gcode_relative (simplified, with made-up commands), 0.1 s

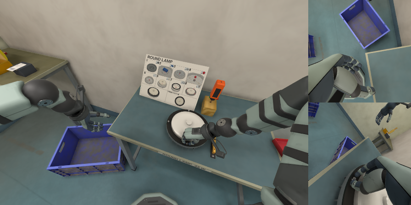R 369 -181 907, 1 4 -100, 37 93 4, 4, tips 12 28 104, 13 52 106, 6 37 61, -8 34 54. L 457 203 1001, 28 -71 -65, 10 -65 75, 56, tips 13 -5 104, 17 -74 105, 3 -74 105, -11 -74 102. Base. Camera 134 -5 1455, 68 -5 -73, -7 -100 0

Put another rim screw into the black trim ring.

T1 G91 G1 X0.0 Y-0.3 Z2.8 A0.0 B0.0 C0.0 S5.2
T2 G91 G1 X0.0 Y0.0 Z0.0 A0.0 B0.0 C0.0 S55.6
